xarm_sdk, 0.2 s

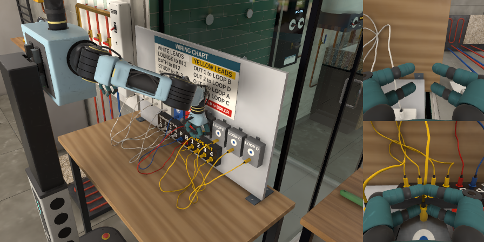R 483 -266 181, 1 0 -100, 0 100 0, 0, tips 19 -5 108, 19 6 108, -19 11 107, -19 -11 107. L 361 339 204, 4 0 -100, 0 100 0, 24, tips 19 20 109, 19 -20 109, -19 -20 109, -19 20 109. Base. Camera -268 -1089 884, 55 68 -49, 78 -62 1
right.set_servo_cartesian([483.4, -265.7, 181.0, -179.8, 0.7, -179.9])
right.set_gripper_position(0)
right.move_thumb(18.6, -4.6, 108.0)
right.move_index(18.6, 6.3, 108.2)
right.move_middle(-18.6, 11.3, 107.4)
right.move_ring(-18.6, -11.4, 107.3)
left.set_servo_cartesian([360.8, 339.5, 203.6, -179.9, 2.4, 179.9])
left.set_gripper_position(181)
left.move_thumb(18.5, 20.0, 109.5)
left.move_index(18.6, -19.9, 109.3)
left.move_middle(-18.6, -20.0, 109.2)
left.move_ring(-18.6, 19.7, 109.2)
base.move(0.0, 0.0, 0.0)

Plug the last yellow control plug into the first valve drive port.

right.set_servo_cartesian([482.7, -265.4, 180.3, -179.7, 0.6, -179.9])
right.set_gripper_position(1)
right.move_thumb(18.6, 4.5, 99.5)
right.move_index(18.6, -8.7, 94.2)
right.move_middle(-18.6, -3.6, 94.7)
right.move_ring(-18.6, 3.7, 94.6)
left.set_servo_cartesian([360.7, 339.7, 203.6, -179.9, 2.4, 179.9])
left.move_thumb(18.5, 19.9, 109.4)
left.move_index(18.6, -20.7, 109.4)
left.move_middle(-18.6, -19.7, 109.1)
left.move_ring(-18.6, 19.6, 109.3)
base.move(-0.2, 0.1, 0.0)
